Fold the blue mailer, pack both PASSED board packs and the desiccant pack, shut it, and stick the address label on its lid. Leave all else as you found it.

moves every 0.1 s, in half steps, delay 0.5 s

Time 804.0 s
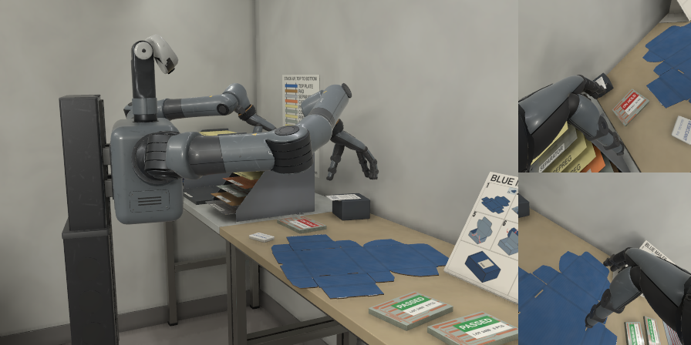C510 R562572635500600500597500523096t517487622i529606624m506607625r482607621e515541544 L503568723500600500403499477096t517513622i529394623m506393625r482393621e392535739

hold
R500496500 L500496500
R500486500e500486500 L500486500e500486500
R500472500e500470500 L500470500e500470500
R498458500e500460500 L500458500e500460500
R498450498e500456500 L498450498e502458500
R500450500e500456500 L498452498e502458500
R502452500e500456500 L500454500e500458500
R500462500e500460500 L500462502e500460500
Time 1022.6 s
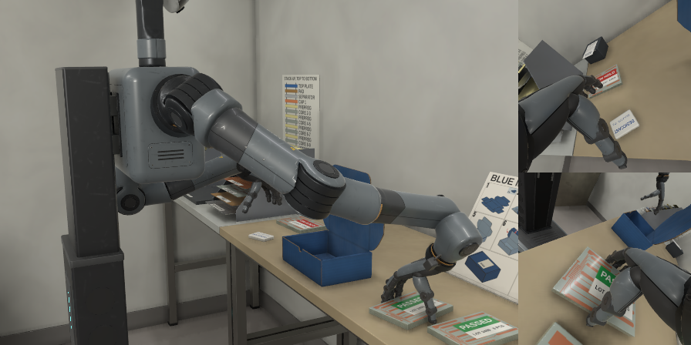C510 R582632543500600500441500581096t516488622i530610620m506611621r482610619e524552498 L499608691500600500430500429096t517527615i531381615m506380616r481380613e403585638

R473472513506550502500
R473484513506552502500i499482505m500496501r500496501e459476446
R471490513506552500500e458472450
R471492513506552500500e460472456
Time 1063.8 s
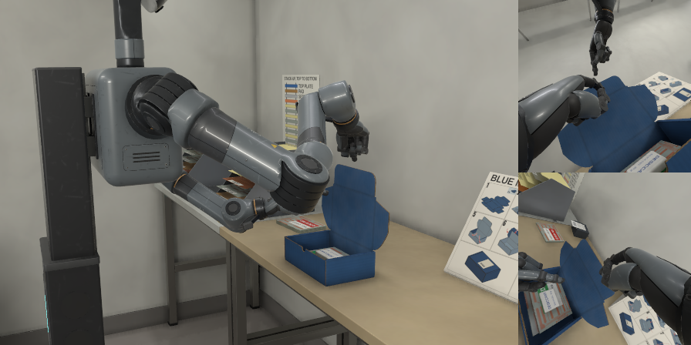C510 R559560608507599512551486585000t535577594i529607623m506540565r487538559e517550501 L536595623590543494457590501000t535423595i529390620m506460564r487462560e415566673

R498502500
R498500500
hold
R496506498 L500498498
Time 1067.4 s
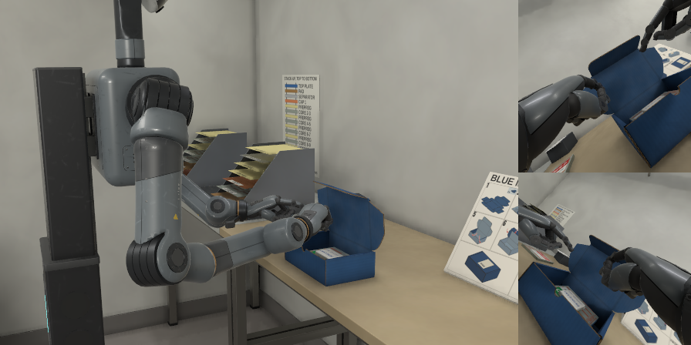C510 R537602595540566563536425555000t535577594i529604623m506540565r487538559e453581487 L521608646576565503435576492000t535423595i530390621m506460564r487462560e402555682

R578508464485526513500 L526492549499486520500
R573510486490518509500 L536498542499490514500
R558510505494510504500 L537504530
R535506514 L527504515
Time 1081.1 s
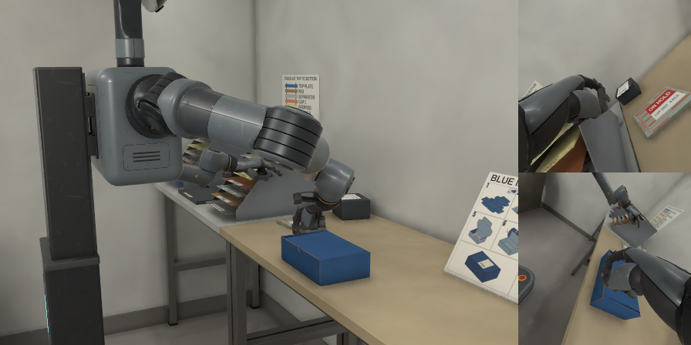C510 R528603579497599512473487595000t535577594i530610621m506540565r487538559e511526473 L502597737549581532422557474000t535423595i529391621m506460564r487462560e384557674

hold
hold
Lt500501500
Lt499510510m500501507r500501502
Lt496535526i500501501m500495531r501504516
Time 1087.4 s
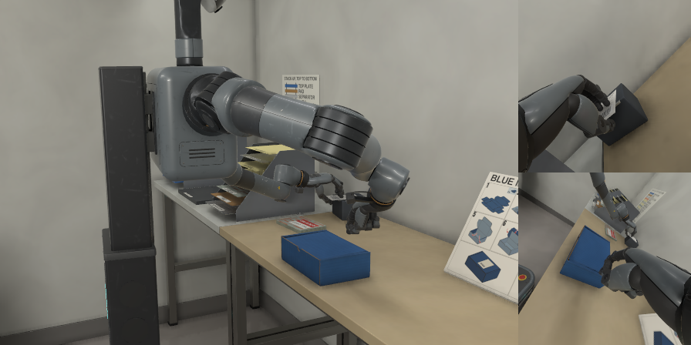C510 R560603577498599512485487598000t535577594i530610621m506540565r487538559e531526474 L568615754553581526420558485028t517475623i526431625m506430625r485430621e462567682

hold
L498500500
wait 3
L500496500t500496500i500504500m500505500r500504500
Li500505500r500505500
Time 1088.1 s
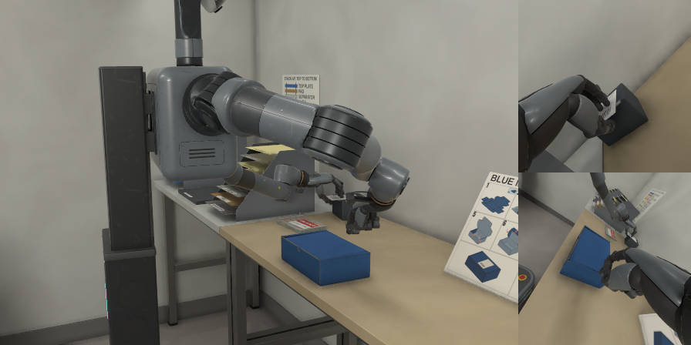C510 R560603577498599512485487598000t535577594i530610621m506540565r487538559e531526474 L568615755553581526420558484029t517476623i526431625m506430625r485430621e463567682

L500496500t500496500i500505500m500505500r500505500
L500496500t500497500i500505500m500505500r500505500
L500496500t500497500i500505500m500505500r500505500
L500496500t500497500i500505500m500506500r500505500
L500496500t500496500i499505500m500506500r500505500
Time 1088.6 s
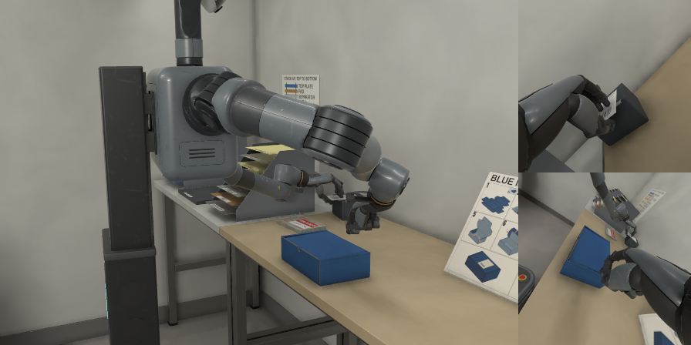C510 R561603577498599512485487598000t535577594i530610621m506540565r487538559e531526474 L568615755553581526420558484027t517475623i525431625m506431625r485431621e462567682

L500496500t500496500i499505500m500506500r500505500
L500492500t500496500i499506500m500506500r500505500
L502486500t500496500i500501499m500506499r500505500
L508474502t500496500r500505500
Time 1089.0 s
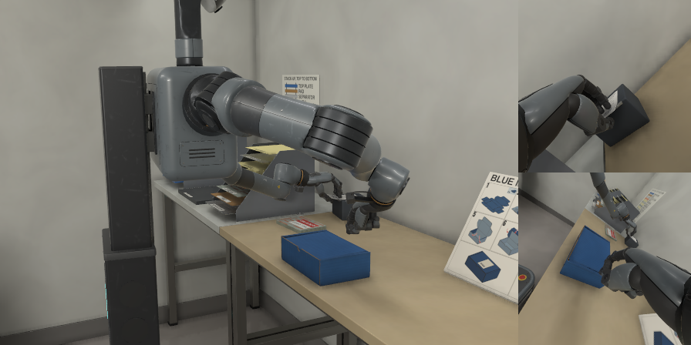C510 R560603577498599512485487598000t535577594i530610621m506540565r487538559e531526474 L568614755553581526420558484015t517470623i525439625m506439625r486438621e462567682

L512462503t500496500m500502500
L516454503t500495500
L516450503t500499500r500502500
L518446501t501490497i500504499m500504498r500503500
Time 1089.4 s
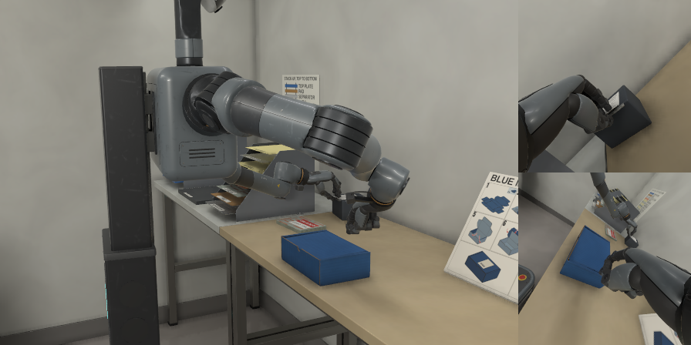C510 R561603577498599512485487598000t535577594i530610621m506540565r487538559e531526474 L568612755553581526420558484004t517466623i524444625m506446625r487444621e461566683

L518438499t502481492i499510497m500506497
L514428495t503475488i499513494m500507495
L508430492t502483492i499510496m500507496
L504456494t502486494i499508497m500506497
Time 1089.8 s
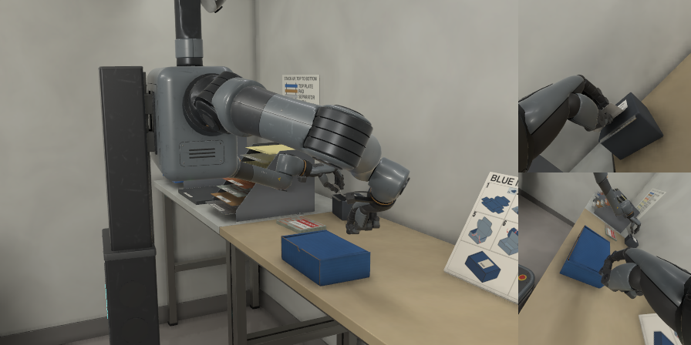C510 R561603577498599512485487598000t535577594i530610621m506540565r487538559e531526474 L571604755553581526420558484001t517463624i524443624m506447625r487448621e459563686

L502486498t502489495i499507497
hold
Lm500505497
L498500494500498500500
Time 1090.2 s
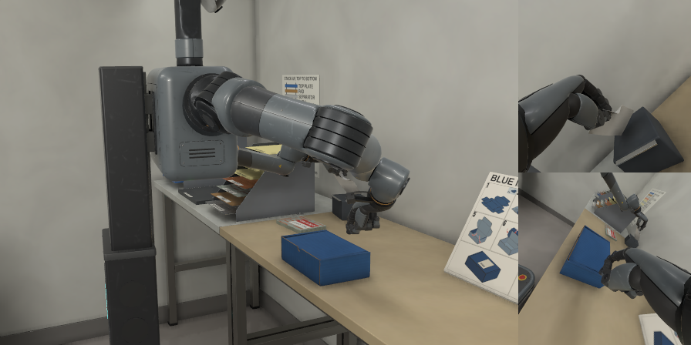C510 R561603577498599512485487598000t535577594i530610621m506540565r487538559e531526474 L574592755553581526420558484000t517457622i524446623m506449624r487451621e456556693

R500500500 L492496464502492498500
R502500502 L487494429502484496500
L485494405502480494500t502487495e443448525
R502500502500502500500 L485494395502478494500t502485493i499509496m500506497e459440524
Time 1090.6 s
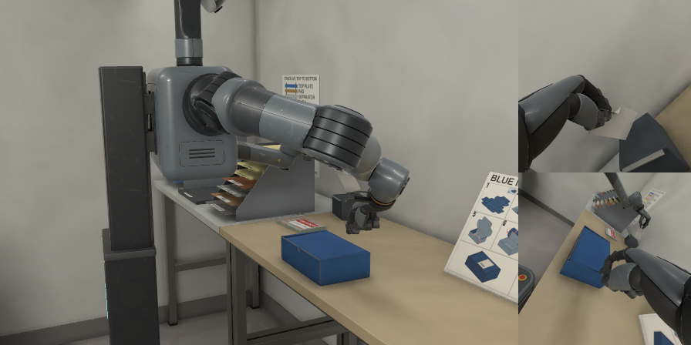C510 R561603577498599512485487598000t535577594i530610621m506540565r487538559e531526474 L574587754553581526420558484000t517457622i524446623m506450624r487451621e455551696

L483498395502478494500t503482492i499510496m500507497e475464513
R504502502 L483500395502478496500t503481491i499511495m500507496e488490503
R504502502 L483498395504478496500m500508496e496512496
R504500504500502500500 L483496397504476496500e505532488
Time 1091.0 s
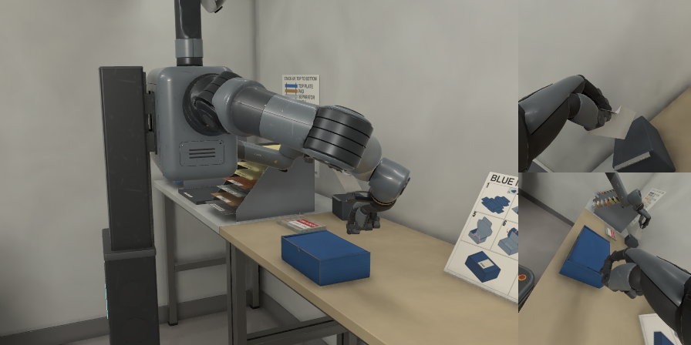C510 R561603577498599512484488598000t535577594i530610621m506540565r487538559e531526474 L573586744552580531422559478000t517457622i524446623m506450624r487451621e448549697

L483496395502476496500e513548481
R502500502 L485494393502478494500e521558473
R502502502 L485494393504482494500e526560467
R504502502500502500500 L485496395504486496500e528558465
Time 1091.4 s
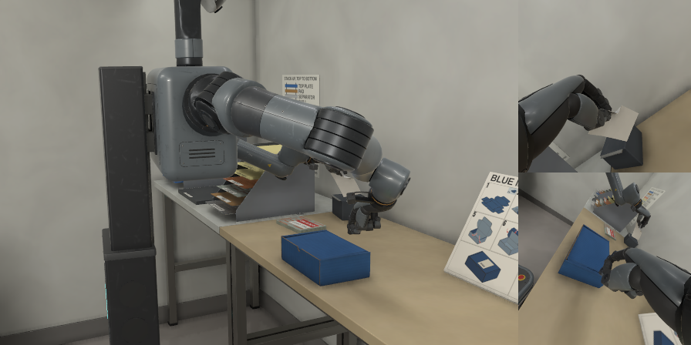C510 R561603578498599512485488598000t535577594i530610621m506540565r487538559e531527474 L568585721549577541429563467000t517457622i524446623m506450624r487451621e441541700

R504502502 L485496397502492496500e526552465
R502500502 L483496397502498494500e520546467
R502500504 L481496399502506494500e513536471
R502500504500502500500 L481496399504510496500e509530474
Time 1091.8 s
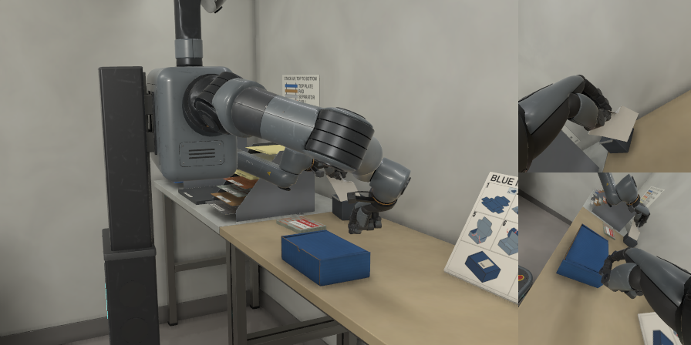C510 R562603579499599512486488598000t535577594i530610621m506540565r487538559e532527475 L564585699544574550438566457000t517457622i524446623m506450624r487451621e443550697

R502500502 L481498397504514496500e511528475
R502500502 L481498397502516494500e511526475
R504502502 L481496401502516494500e511526473
L481496399502516496500t503484494i499510496m500507497e514526469
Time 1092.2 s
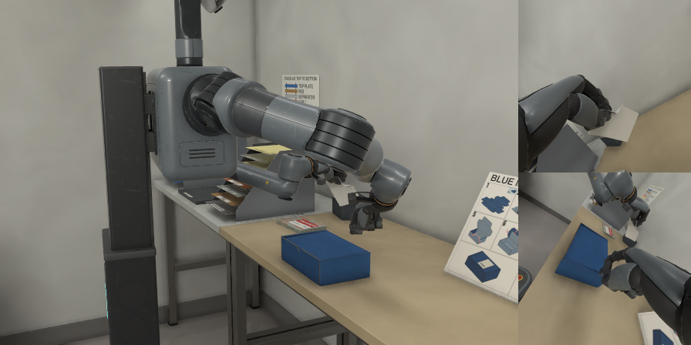C510 R563604579499599512487488598000t535577594i530610621m506540565r487538559e532528475 L560584676545571554443569456000t517457622i524446623m506450624r487451621e448561689

R502500502500502500500 L481498399502516496500t503483492i499511495m500507496e518526465
R502500502 L481498397502516494500t503484494i499510496e520528463
R502500502 L479502399502516494500t502487495i499509497m500506497e518528461
R502500502 L479508405502514496500t502485494i499510496m500507497e516524461
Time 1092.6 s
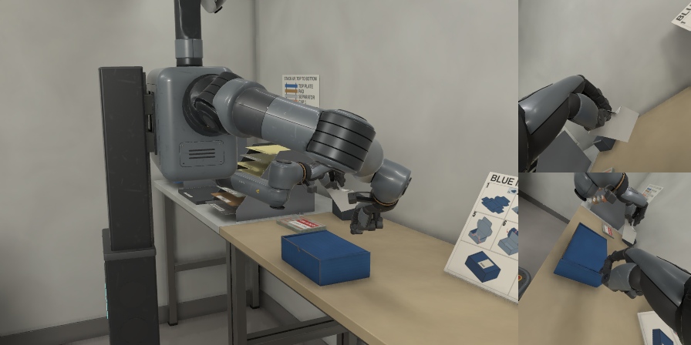C510 R563604580499599512488488599000t535577594i530610621m506540565r487538559e532528476 L556583654553568551441572464000t517457622i524446623m506450624r487451621e450567684

R502500502 L477524431500510498500t502488495i499509496m500506497
L480538459500506500500t502489495i499508496m500505497
R500500502 L487528483i499507497
Lt502488495
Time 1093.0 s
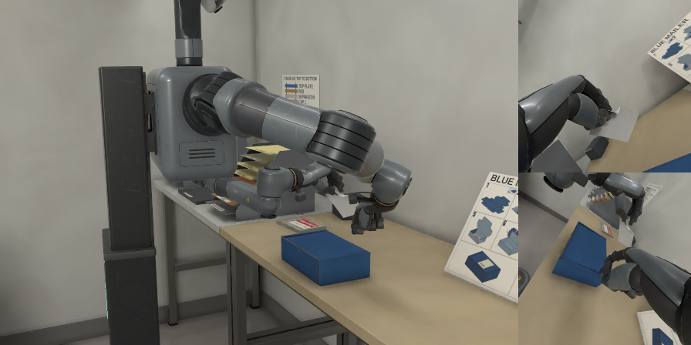C510 R564604580499599512489488599000t535577594i530610621m506540565r487538559e533528476 L552582631561565545441575472000t517457622i524446623m506450624r487451621e454574676

hold
hold
hold
R500500500 L500500500
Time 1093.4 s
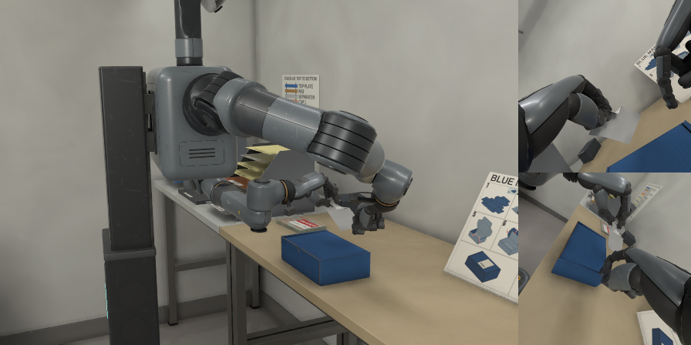C510 R564604580499599512489488599000t535577594i530610621m506540565r487538559e533529477 L547588618564564542440576477000t517458622i524447623m506450624r487451621e455578669

hold
R498500500
hold
hold
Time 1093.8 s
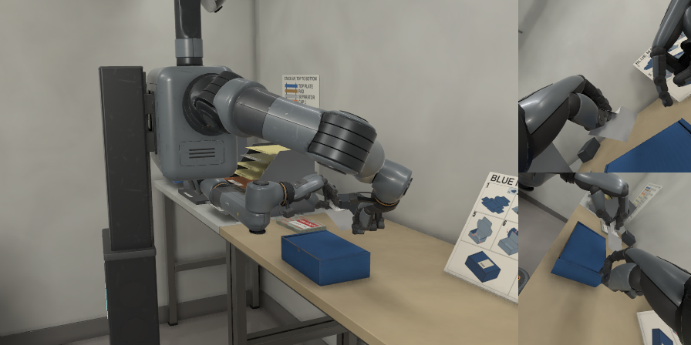C510 R564604580499599512489488599000t535577594i530610621m506540565r487538559e533529477 L547588618564564542440576477000t517458622i524446623m506450624r487451621e455578669

L500500500
hold
L498502500506504500500
L492508498516512505500
L486512495523518511500
R500498502 L484514495527520513500
L484516495529522513500
